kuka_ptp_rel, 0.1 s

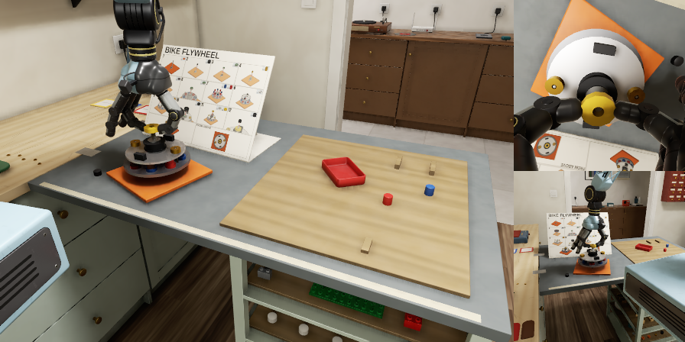R joints 10 36 21 110 -16 36 -71, 680 82 128, 0 5 -100, -1 100 5, 32, tips 0 -30 158, 30 98 175, 0 25 159, -30 103 173. Torso joints 548. Camera -69 -413 474, 84 25 -48, 28 -96 -2

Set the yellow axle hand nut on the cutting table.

PTP_REL {A1 0.21, A2 -0.15, A3 0.26, A4 -0.04, A5 -0.11, A6 0.30, A7 -0.66}
GRIP(17.2)
SET_index({index_x 0.0, index_y -2.7, index_z 1.0})
